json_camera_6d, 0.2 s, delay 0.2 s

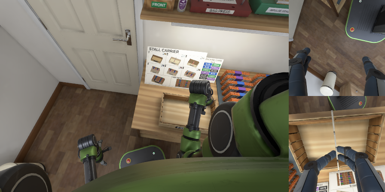R 312 77 788, -7 46 89, -99 -17 1, 0, tips 0 -9 145, 12 7 146, -12 7 146. L -278 375 840, -6 32 95, 35 89 -28, 126, tips 0 75 145, 12 -74 147, -12 -74 147. Base. Head -15 62. Camera 904, 0 -47 -88
{"right": {"position": [0.312, 0.077, 0.788], "rotation": [-0.155, 0.872, -0.464, -0.985, -0.170, 0.010], "gripper": 0.000, "thumb": [0.000, -0.009, 0.145], "index": [0.012, 0.007, 0.146], "middle": [-0.012, 0.007, 0.146]}, "left": {"position": [-0.278, 0.375, 0.840], "rotation": [0.934, -0.314, 0.168, 0.350, 0.895, -0.276], "gripper": 0.126, "thumb": [0.000, 0.075, 0.145], "index": [0.012, -0.074, 0.147], "middle": [-0.012, -0.074, 0.147]}, "base": [0.000, 0.000, 0.000], "head": [-0.263, 1.085]}

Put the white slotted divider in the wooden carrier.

{"right": {"position": [0.308, 0.082, 0.798], "rotation": [-0.164, 0.870, -0.464, -0.984, -0.177, 0.016], "gripper": 0.000, "thumb": [0.000, -0.002, 0.142], "index": [0.012, 0.002, 0.144], "middle": [-0.012, 0.002, 0.143]}, "left": {"position": [-0.279, 0.375, 0.841], "rotation": [0.935, -0.315, 0.166, 0.350, 0.895, -0.276], "gripper": 0.126, "thumb": [0.000, 0.075, 0.145], "index": [0.012, -0.074, 0.147], "middle": [-0.012, -0.074, 0.147]}, "base": [0.000, 0.000, 0.000], "head": [-0.263, 1.085]}
